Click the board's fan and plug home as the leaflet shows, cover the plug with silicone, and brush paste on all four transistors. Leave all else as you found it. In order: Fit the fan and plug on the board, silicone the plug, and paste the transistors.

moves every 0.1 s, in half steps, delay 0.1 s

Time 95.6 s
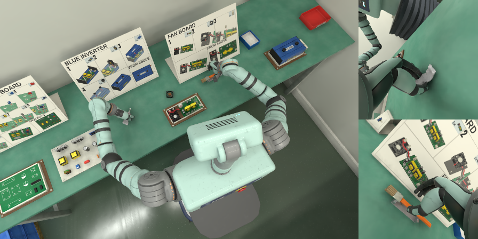C572 R541779411500600500452500588035t513515605i520563605m505563605e612754351 L422792349508597524405500532023t513480604i517443605m503444605e419752280

R494532498 Lt500501500i500499500m500499500
R498526500500498502500 L502494498t500501500i500499500m500499500
R500524498 L502478498t500502500i500498500m500498500
R500520496500500500500 L500460498t500502500i500497500m500498500
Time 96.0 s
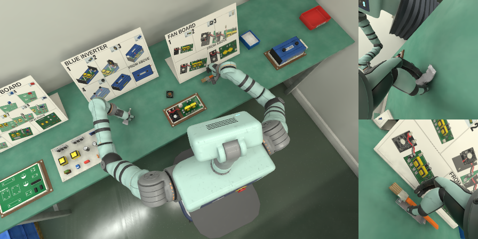C572 R540785411500600500452500588035t513515605i520563605m505563605e611756349 L422791349508597524405500532027t513482605i517442606m503443606e419752280

R502510498 L500448498t500505500i500494500m500493500
L500446498t500510500i500489500m500488500
L500452498t500508500
R500496498 L502460498
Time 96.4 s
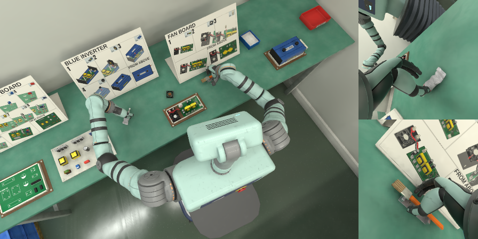C572 R540788411500600500452500588035t513515605i520563605m505563605e611757348 L422780349508597525405500532042t513488605i517433606m503434606e414746279

L502476498
hold
hold
hold
hold
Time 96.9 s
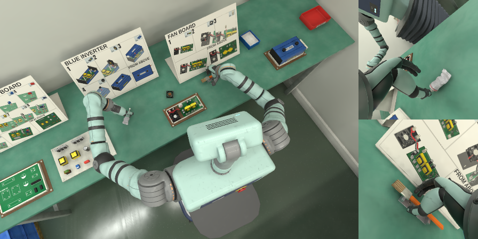C572 R539788411500600500452500588035t513515605i520563605m505563605e611757348 L422777349508597524405500532049t513492605i518430606m503430606e413744279

hold
Li501500500
L502496500
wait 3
Rt500506500i500495500m500496500
hold
Ri500495500m500496500
